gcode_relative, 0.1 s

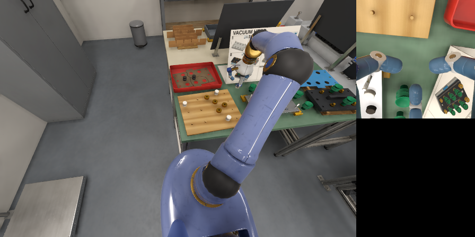R 552 -283 86, 8 -1 -100, 93 -35 8, 37, tips 0 -27 132, 23 13 132, -23 13 133. Base. Head -9 57. Camera 9 141 634, 53 -8 -84, -15 -99 0

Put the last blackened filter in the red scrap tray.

G91 G1 X-11.3 Y-25.3 Z0.2 A-0.2 B0.9 C3.5 S37.2
